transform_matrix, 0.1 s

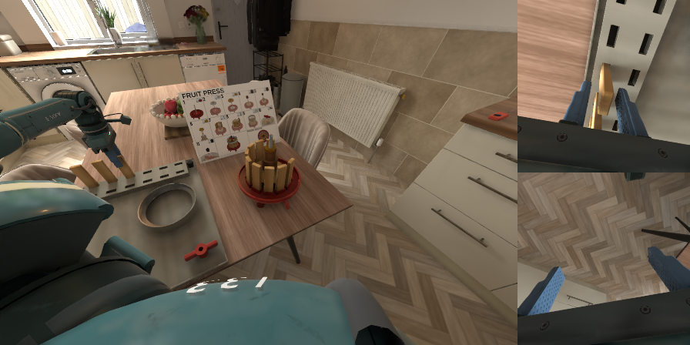R 327 -352 342, 0 0 -100, 0 100 0, 110. L 323 706 109, 0 -1 -100, -63 -78 0, 33. Base. Head 26 43. Camera 104 36 506, 66 32 -68, 43 -90 0
right matrix: -1.000 0.000 0.000 0.327 0.000 1.000 0.000 -0.352 0.000 0.000 -1.000 0.342; gripper: 0.110
left matrix: 0.777 -0.630 0.000 0.323 -0.630 -0.777 -0.005 0.706 0.003 0.004 -1.000 0.109; gripper: 0.033
base: 0.000 0.000 0.000
head: 0.449 0.751

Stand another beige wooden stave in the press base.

left matrix: 0.782 -0.623 0.000 0.323 -0.623 -0.782 -0.005 0.706 0.003 0.004 -1.000 0.103
head: 0.447 0.750
